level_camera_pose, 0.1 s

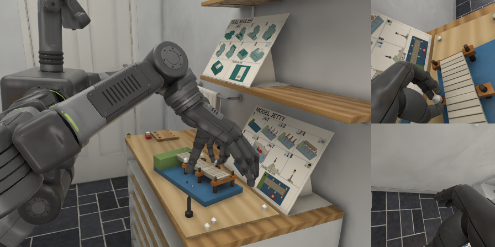R 65 243 516, 0 100 0, 97 0 -25, 96, tips 15 -12 123, 21 106 124, 4 106 125, -13 107 122, -28 104 102. L 119 447 1047, -1 100 1, -76 -1 64, 13, tips 15 -32 125, 24 -60 126, 6 -59 126, -10 -43 56, -22 -42 50. Base. Camera 1295, 0 27 96, 100 0 0
R516561379500600500597500475096t500500500i500500500m500500500r500500500l500500500 L530612512499600501424499564013t500500500i500500500m500500500r500500500l500500500 B500500500

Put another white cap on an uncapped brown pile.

L530606512499600501424499564033t500511499i500487499m500486499r500501504l500501503
